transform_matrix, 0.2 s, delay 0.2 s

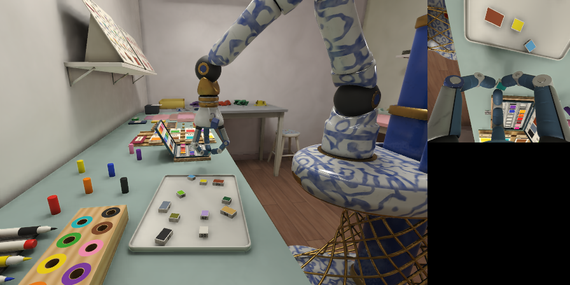R 492 -15 58, 0 0 -100, 93 -36 0, 15, tips 0 -15 131, 14 6 132, -15 7 132. Base. Camera 503 592 277, -4 -96 -29, -100 4 0
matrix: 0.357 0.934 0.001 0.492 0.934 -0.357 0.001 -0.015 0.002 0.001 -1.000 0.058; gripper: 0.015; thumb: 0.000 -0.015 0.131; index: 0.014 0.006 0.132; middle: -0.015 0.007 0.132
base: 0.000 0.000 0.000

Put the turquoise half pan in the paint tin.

matrix: 0.071 0.997 0.006 0.525 0.997 -0.071 0.003 -0.107 0.004 0.006 -1.000 0.057; gripper: 0.001; index: 0.009 0.005 0.130; middle: -0.011 0.006 0.129
